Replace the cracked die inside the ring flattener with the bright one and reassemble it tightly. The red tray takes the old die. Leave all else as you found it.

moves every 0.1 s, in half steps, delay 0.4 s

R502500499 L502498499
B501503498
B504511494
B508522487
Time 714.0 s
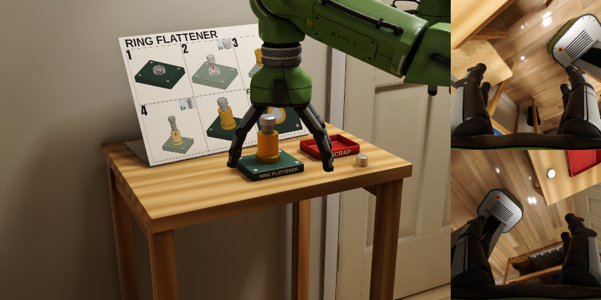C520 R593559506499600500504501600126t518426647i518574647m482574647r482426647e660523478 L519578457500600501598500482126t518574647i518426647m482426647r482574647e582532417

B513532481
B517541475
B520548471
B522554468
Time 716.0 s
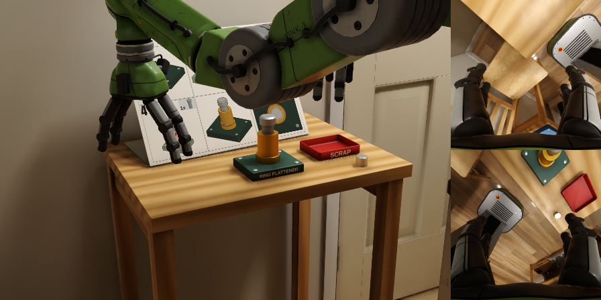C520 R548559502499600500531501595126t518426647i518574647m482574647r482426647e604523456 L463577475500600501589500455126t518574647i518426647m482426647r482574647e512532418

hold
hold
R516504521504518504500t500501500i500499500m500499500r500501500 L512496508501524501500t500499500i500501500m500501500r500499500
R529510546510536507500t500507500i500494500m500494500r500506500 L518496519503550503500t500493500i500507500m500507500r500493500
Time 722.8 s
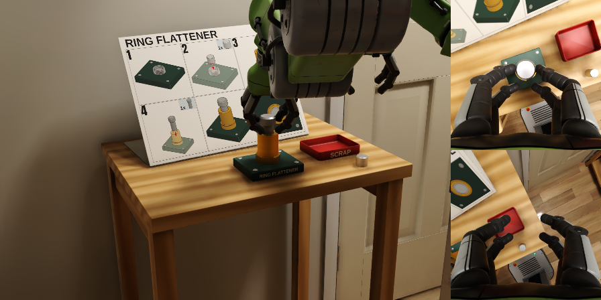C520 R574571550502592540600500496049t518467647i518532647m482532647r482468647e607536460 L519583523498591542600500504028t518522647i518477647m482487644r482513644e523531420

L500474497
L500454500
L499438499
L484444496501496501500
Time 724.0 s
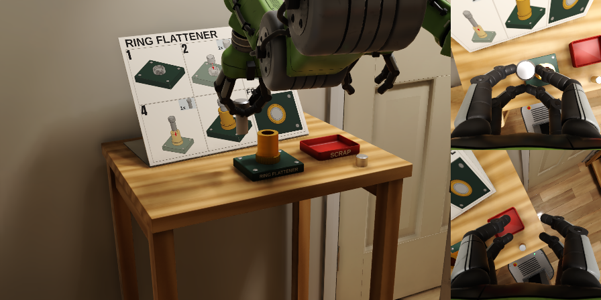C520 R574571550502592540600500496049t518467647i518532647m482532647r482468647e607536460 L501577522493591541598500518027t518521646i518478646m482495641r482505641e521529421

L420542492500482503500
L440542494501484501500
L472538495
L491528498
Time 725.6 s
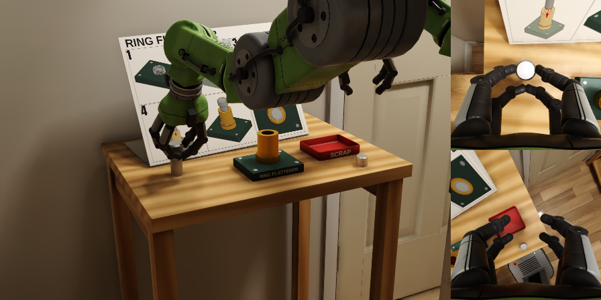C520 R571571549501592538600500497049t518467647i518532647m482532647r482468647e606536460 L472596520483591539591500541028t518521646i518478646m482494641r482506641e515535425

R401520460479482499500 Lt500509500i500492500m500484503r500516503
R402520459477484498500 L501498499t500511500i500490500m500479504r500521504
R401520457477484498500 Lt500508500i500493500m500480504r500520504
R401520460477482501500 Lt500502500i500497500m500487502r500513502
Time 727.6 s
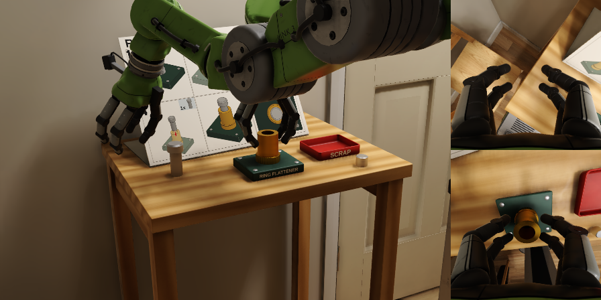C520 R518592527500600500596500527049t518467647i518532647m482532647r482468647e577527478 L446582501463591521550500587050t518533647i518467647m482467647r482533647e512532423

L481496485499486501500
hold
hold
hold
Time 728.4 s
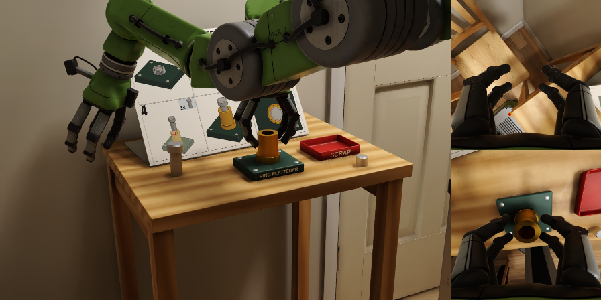C520 R518592527500600500596499527049t518467647i518532647m482532647r482468647e577527478 L435582493459591511526500596050t518533647i518467647m482467647r482533647e508532425

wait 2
L501498499
Rt500503500i500497500m500497500r500503500
Rt500508500i500492500m500492500r500508500
Rt500512500i500488500m500488500r500512500
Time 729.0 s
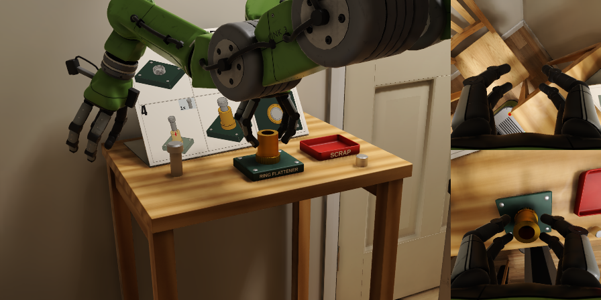C520 R519592528500600500596499527049t518467647i518532647m482532647r482468647e578527478 L436582493459591511526500596050t518533647i518467647m482467647r482533647e508532425

Rt500509500i500492500m500492500r500508500
Rt500507498i500490497m500490497r500510497
Rt500513495i500480492m500479492r500520492
Rt500521490i500469485m500468485r500531485
R501498499t500522490i500468485m500468485r500531485
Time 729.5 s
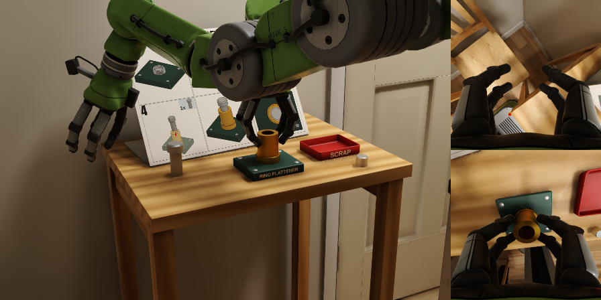C520 R519592528501600500596499527029t518478647i518523647m482524647r482477647e578527478 L436582493459591511526500596050t518533647i518467647m482467647r482533647e508532425

R501496499501496501500
R503496500501484501500
R503498500500466500500
R503496500500434500500t499519491
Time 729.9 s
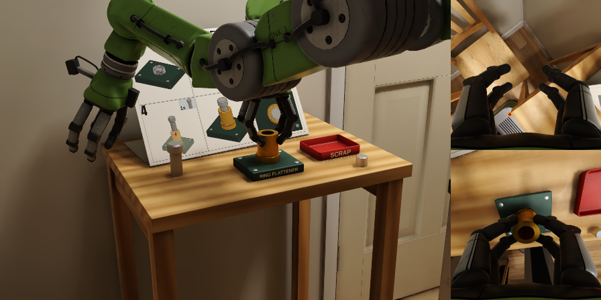C520 R519593528501600500596499527022t519482645i518519645m482519645r482481645e578527478 L436582493459591511526501596050t518533647i518467647m482467647r482533647e508532425

R503496500500408500500
R503496500499396501500
R503496500499394501500
R501496499500394500500
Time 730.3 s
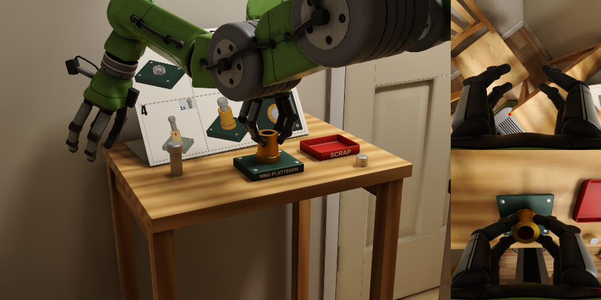C520 R519593527500600500585500552021t520482645i518519645m482518645r482481645e578528477 L436582493459591511526500596050t518533647i518467647m482467647r482533647e508532425

R501496499500394500500
R501496499500394500500
R501496499500394500500
R501496499499394501500
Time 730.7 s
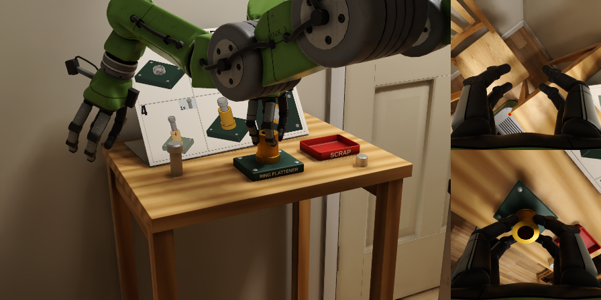C520 R519593528500600500524500597021t520482645i518519645m482519645r482481645e578530478 L436582493459591511526501596050t518533647i518467647m482467647r482533647e508532425

R503496500499394501500
R503498500500394500500
R501496499500394500500
R501496499500394500500
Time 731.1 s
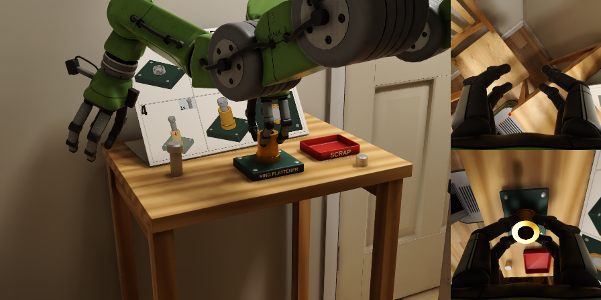C520 R519593528500600500447500585021t520482645i518519645m482519645r482481645e578532478 L436582493459591511526501596050t518533647i518467647m482467647r482533647e508532425

R503498500500394500500
R504496498500396500500
R504496498500396500500
R503498500500394500500
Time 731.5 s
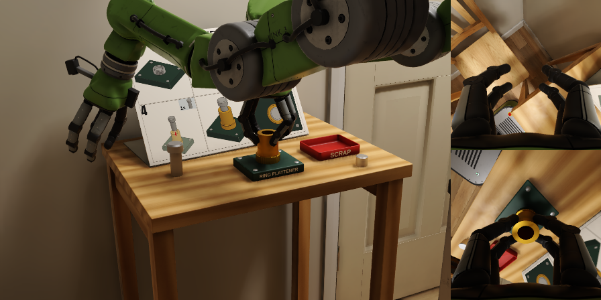C520 R519593528500600500402500521021t520482645i518519645m482518645r482481645e578534478 L436582493459591511526500596050t518533647i518467647m482467647r482533647e508532425

R503496500500394500500i501470486m501471486r501530486
R504496498500394500500t498519491i501470485m501471486r501530485
R503498500500396500500i501470485m501471485r501530485
R503498500500396500500i501470485m501471485r501530485
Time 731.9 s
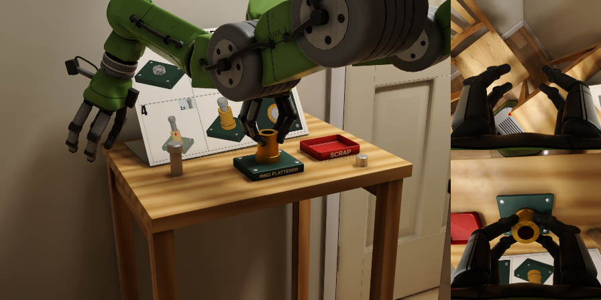C520 R519593528500600500417500445021t520482645i518519645m482518645r482481645e578536478 L435582493459591511526500596050t518533647i518467647m482467647r482533647e508532425

R503496500500394500500i501470486m501471486r501530486
R503496500500394500500i501470486m502471486r501530486
R503496500501396501500i502470485m502471485r502530485
R503496500501394501500i502470485m502471485r502530485
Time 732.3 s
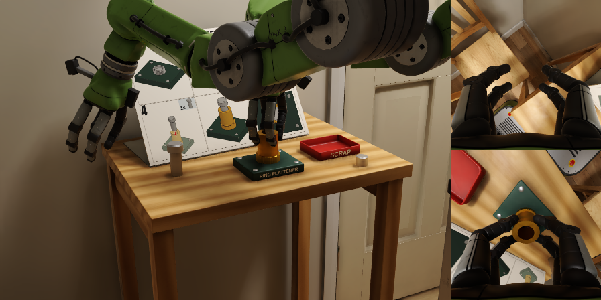C520 R519592528500600499481499402022t519482645i518519645m482519645r482481645e577538478 L436582493459591511526500596050t518533647i518467647m482467647r482533647e508532425

R503496500500394500500i502470485m502471485r502530485
R503496500500396500500i502470485m502471485r502530485
R503496500501402501500i502470485m502471485r502530485
R503496500501438501500i502470485m502471485r502530485
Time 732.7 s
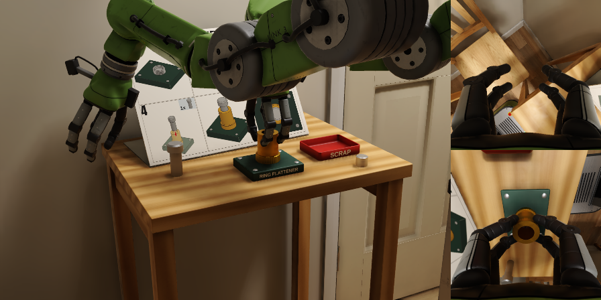C520 R519592528500600500557500418022t519482645i518519645m482519645r482481645e577539478 L436582493459591511526500596050t518533647i518467647m482467647r482533647e508532425

R503498500500478500500i502470485m502471485r502530485
Ri502470485m502471485r502530485
Ri502470485m502471485r502530485e500516503
Ri502470485m502471485r502530485
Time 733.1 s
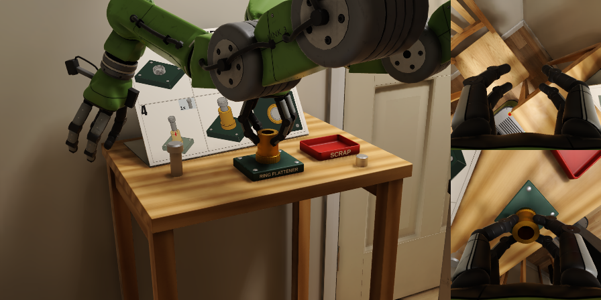C520 R519592528500600500595500470022t519482645i518519645m482519645r482481645e577541478 L436582493459591511526500596050t518533647i518467647m482467647r482533647e508532425

Ri502470485m502471485r502530485
Ri502470485m502471485r502530485
Rt499515494i502477490m502477490r502523490
R503496500500498500500t500505498i501492497m501492497r501508497
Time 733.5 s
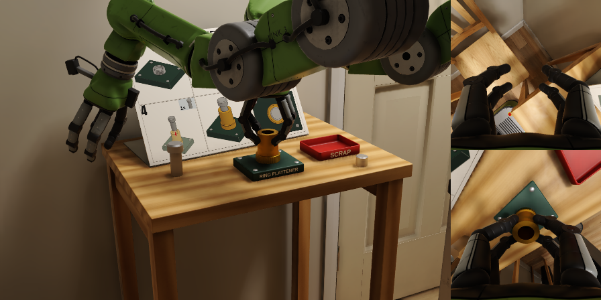C520 R519592528500600500596500472022t519482645i518519645m482519645r482481645e577541478 L436582493459591511526500596050t518533647i518467647m482467647r482533647e508532425

R503496500500496500500t500499500i500501500m500501500r500499500
R503498500501502501500t500499500i500501500m500501500
R503498500501516501500t500499500i500501500m500501500r500499500
R503498500500554500500t500498500i500501500m500501500r500498500
R503498500500588500500t500497500i500503500m500503500r500497500e499498501
R503500500500604500500t500497500i500503500r500497500
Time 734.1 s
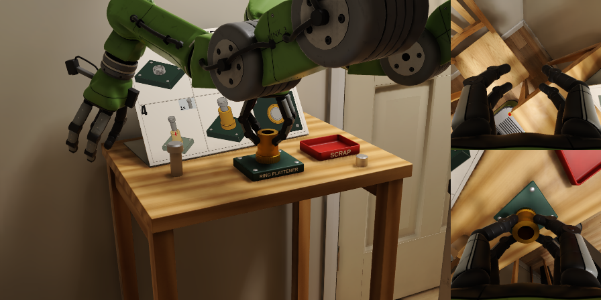C520 R519592528500600500596500473025t519480645i518521645m482521646r482480645e577542478 L436582493459591511526500596050t518533647i518467647m482467647r482533647e508532425

R503500497500606500500t500498500i500503500
R503498497500606500500i500501500r500499500
R501498499500606500500i500501500m500501500r500499500
R501498499500606500500t499498501i500502501m500502501r500498501
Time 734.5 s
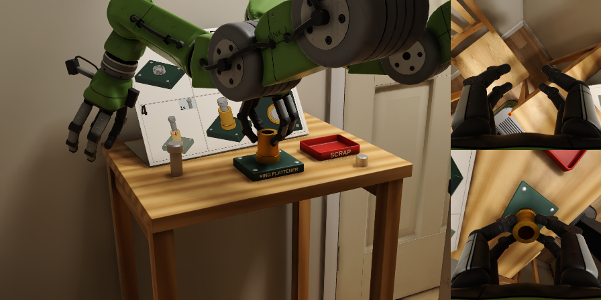C520 R519592528500600500573500432030t519477645i518523646m482524646r482477645e577541478 L436582493459591511526500596050t518533647i518467647m482467647r482533647e508532425

R501498499500606500500t499497501e500496500
R501500499500606500500i500502501m500502501r500498501
R503500500500606500500r500498500
R503498500500606500500t500499500i500501500m500501500
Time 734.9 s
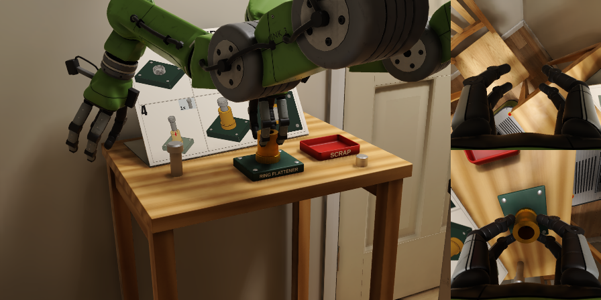C520 R519592528500600500502500400033t519476645i518525646m482525646r482475645e577539478 L436582493459591511526500596050t518533647i518467647m482467647r482533647e508532425

R503498497500606500500r500499500
R501498499501606501500
R503500500500606500500e500496500 Le499498501
R503498500500606500500
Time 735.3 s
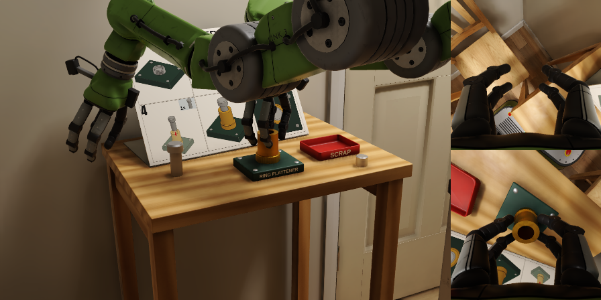C520 R519592528501600500429500429038t519473646i518527647m482527647r482473646e577537478 L436582493459591511526500596050t518533647i518467647m482467647r482533647e508532425

R501498499500606500500
R501498499500606500500
R503498497501606501500
R504498498501608501500
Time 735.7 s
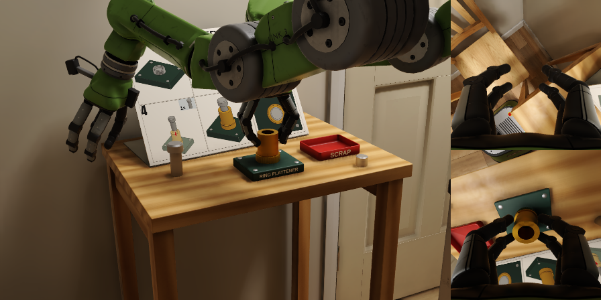C520 R519592528500600500400500502039t519473646i518528647m482527647r482472646e578536478 L436582493459591511526500596050t518533647i518467647m482467647r482533647e508532425

R501498499500606500500
R501498499500606500500
R501498499501606501500
R503500500500606500500
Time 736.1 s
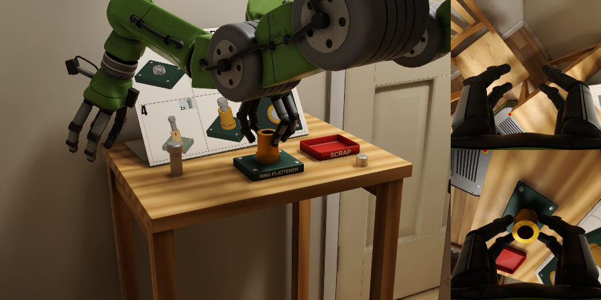C520 R519592528500600500432500574039t519473646i518528647m482527647r482472646e578533478 L436582493459591511526500596050t518533647i518467647m482467647r482533647e508532425

R503498500500606500500
R503498500500606500500
R503500497501606501500
R503498497501606501500
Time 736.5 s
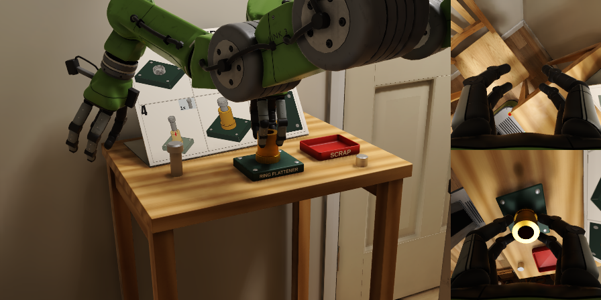C520 R519592528500600500496500600039t519473646i518528647m482527647r482472646e578531477 L436582493459591511526500596050t518533647i518467647m482467647r482533647e508532425

R501498499500598500500
R501498499500562500500
hold
hold
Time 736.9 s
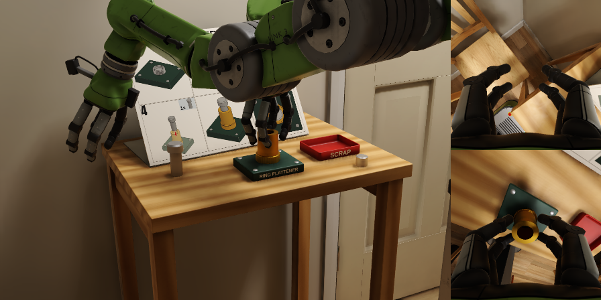C520 R519592528500600500576500565039t519473646i518528647m482527647r482472646e578526477 L436582493459591511526500596050t518533647i518467647m482467647r482533647e508532425

R503500500
Rt500502500i500497500m500497500r500502500
R503498500500496500500t500504500i500495500m500495500r500504500
R501498499500494500500m500495500r500504500
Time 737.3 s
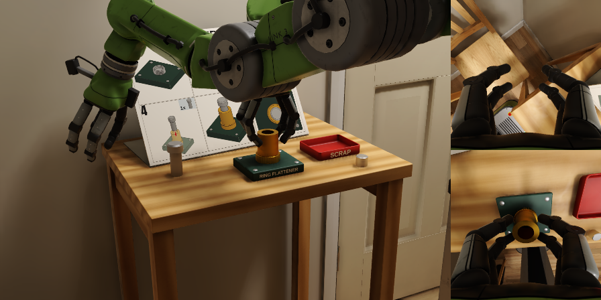C520 R519592528500600500595500532039t519473646i518528647m482527647r482472646e578525477 L436582493459591511526500596050t518533647i518467647m482467647r482533647e508532425

R501498499500488500500t500504500i500495500m500495500r500504500
R501498499500478500500t500504500i500495500m500495500r500504500
R501498499500444500500t500504500r500504500
R501498499500410500500t500499500i500499500m500501500r500504500
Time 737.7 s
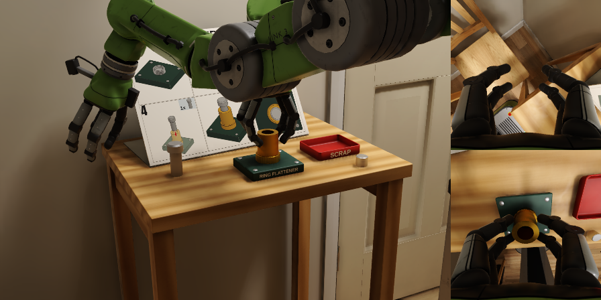C520 R519592528500600500594500534033t519475646i518525646m482524647r482475646e578525478 L436582493459591511526500596050t518533647i518467647m482467647r482533647e508532425

R503498500500396500500t500508497i500487495m500487495r500512496
R503498500500394500500t500517494i500474489m500474489r500525490
R503498500500392500500t500525489i500464482m500464482r500534483
R501498499499392501500m500467483
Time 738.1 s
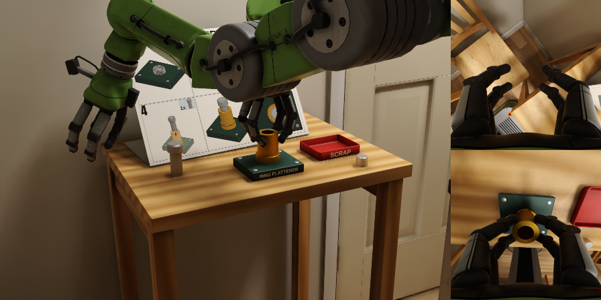C520 R519592528500600500579500562027t519479647i518522647m482521647r482478647e578526478 L436582493459591511526500596050t518533647i518467647m482467647r482533647e508532425

R501498499499392501500t499522490i500467483
R503496497500392500500t498520491i500469485m500470485r500530485
R503496497500394500500i500470485m500472486r500529486
R503496497500394500500t498519492i500470486r500528487
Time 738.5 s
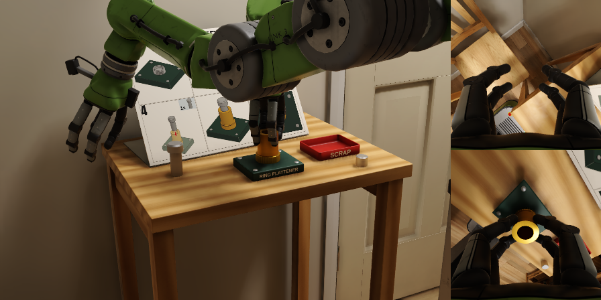C520 R519592528500600500510500600022t520481646i518519646m482518646r482480646e578528478 L436582493459591511526501596050t518533647i518467647m482467647r482533647e508532425

R503496497500392500500i500471486m500472487
R503496497500392500500
R504496498500392500500m500473487
R504496498500392500500
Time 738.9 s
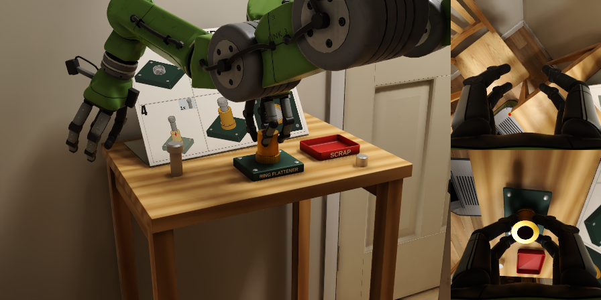C520 R519592528500600500435500576022t520481646i518519646m482518646r482481646e578531478 L436582493459591511526501596050t518533647i518467647m482467647r482533647e508532425

R504496498500392500500
R504498498500392500500t499518492r501527487
R504496498500392500500m501473487
R504496498500394500500i501472487
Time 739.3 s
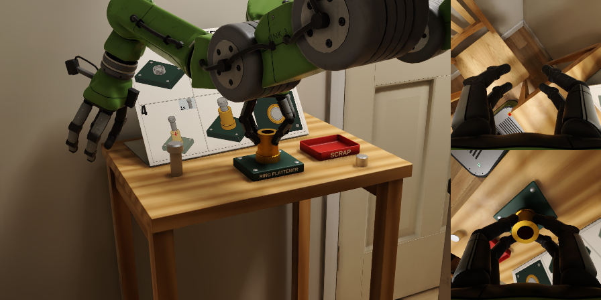C520 R519592528500600500400500505022t520481646i518519646m482518646r482481646e578533478 L436582493459591511526500596050t518533647i518467647m482467647r482533647e508532425

R504498498500392500500
R503496500500392500500t498519492i501471486m501473487r501528487
R504496501500394500500
R504496501501392501500
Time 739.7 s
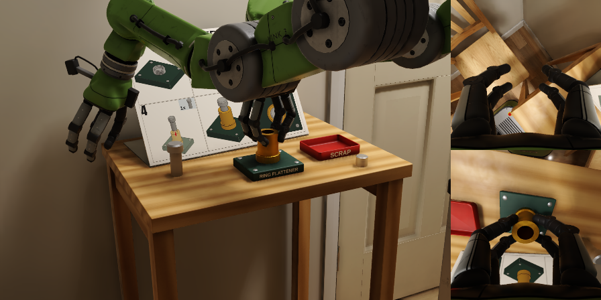C520 R519592528500600500428500431022t520481646i518519646m482518646r482481646e578535478 L436582493459591511526500596050t518533647i518467647m482467647r482533647e508532425

R503496500501392501500
R503496500500394500500
R503496500500394500500i501472486m501473487r501527487
R503496500500392500500
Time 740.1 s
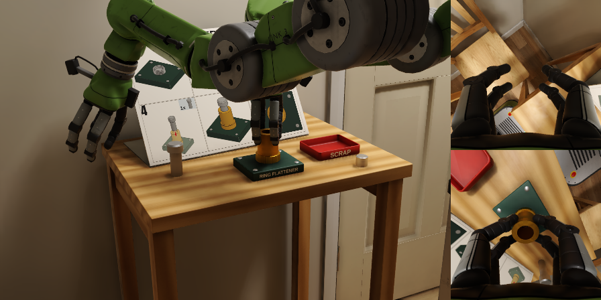C520 R519592527500600499500499400022t519481646i518519646m482518646r482481646e578537478 L436582493459591511526500596050t518533647i518467647m482467647r482533647e508532425

R503496500501392501500i501472486m501473487r501527487
R503496500501400501500i501471486m501473487r501527487
R501496501500438500500
R501498501500478500500i501471486m501473487r501528487
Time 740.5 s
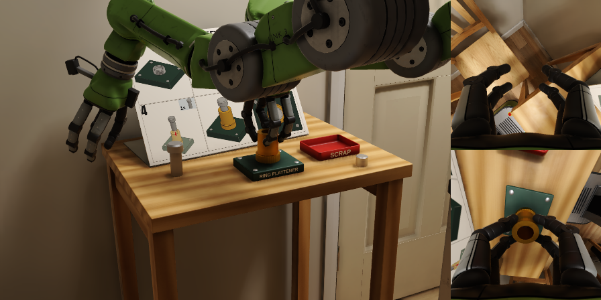C520 R519592527500600500573499431022t519481646i518519646m482518646r482480646e577539478 L436582493459591511526500596050t518533647i518467647m482467647r482533647e508532425

Ri501471486m501473487r501527487
Ri501471486m501473487r501527487
Rt499514494i501478490m501479491r501521491
R501496501500498500500t500505499i500492498m500493498r500508498
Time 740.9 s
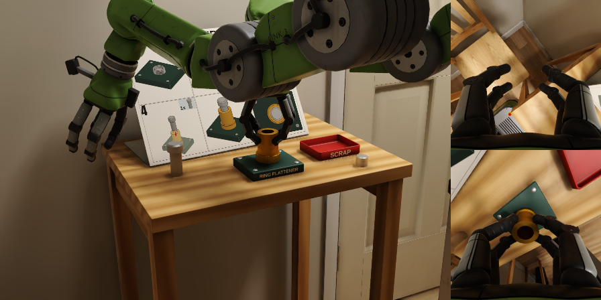C520 R519592527500600500598500482022t519481646i518519646m482518646r482481646e577540478 L436582493459591511526500596050t518533647i518467647m482467647r482533647e508532425

R501496501500496500500t500499500i500501500m500501500r500499500
R501498501500504500500t500499500i500501500m500501500r500499500
R501498501500518500500t500498500i500501500m500501500r500499500
R503498500500556500500t500498500i500501500m500501500r500498500
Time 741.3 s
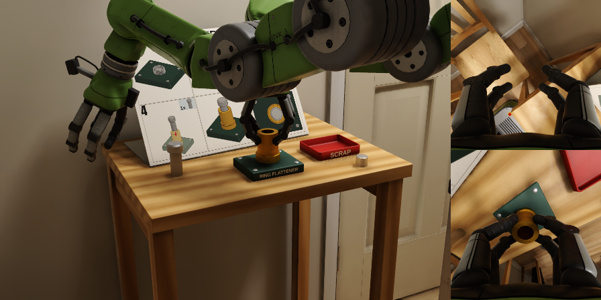C520 R519592527500600500599500485023t520481646i518519646m482518646r482480646e577540478 L436582493459591511526500596050t518533647i518467647m482467647r482533647e508532425

R503500500501592501500t499495500i500505500m500505500r500495500
R503500500501606501500t499495500i500506500m500506499r500494500
R503500497500610500500m500506499r500494500
R503498497500610500500t499498500m500503500r500498500
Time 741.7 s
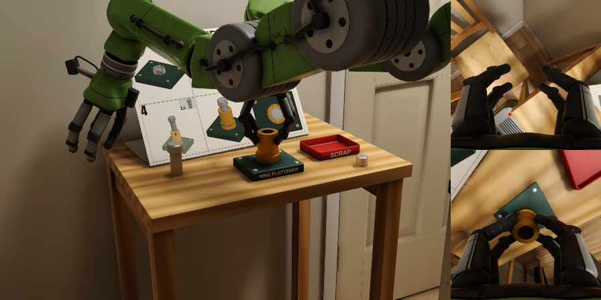C520 R519592528501600500597499475028t520478646i518522647m482522647r482478646e577540478 L436582493459591511526500596050t518533647i518467647m482467647r482533647e508532425

R501498499500608500500
R501500499500608500500
R501498499500610500500m500499500
R501498499500610500500
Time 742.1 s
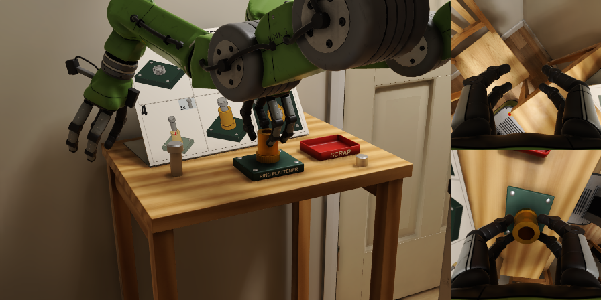C520 R519592528500600500540500408038t519473646i518528647m482528646r482472646e578537478 L436582493459591511526500596050t518533647i518467647m482467647r482533647e508532425

R504500498500608500500
R504500498500608500500
R503498500500610500500e500492503
R501498499501610501500
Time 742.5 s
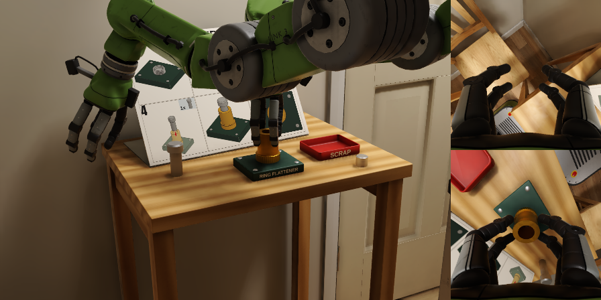C520 R519592528501600500469500405039t518473646i518528647m482528646r482472646e577535478 L436582493459591511526500596050t518533647i518467647m482467647r482533647e508532425

R501498499501608501500
R501498499500608500500
R503498500500610500500
R503498500500608500500
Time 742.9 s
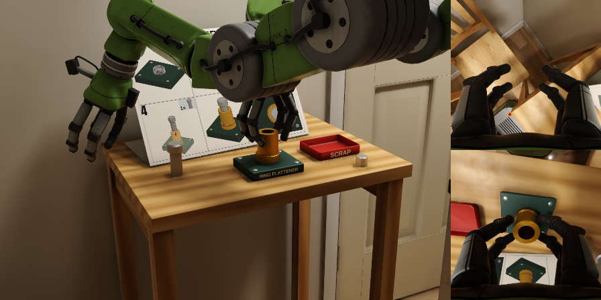C520 R519592528500600500405500468039t518473646i518528647m482528646r482472646e578532478 L436582493459591511526500596050t518533647i518467647m482467647r482533647e508532425

R501498499501608501500
R501498499501610501500e500492500
R503500497499610501500
R503498500499610501500
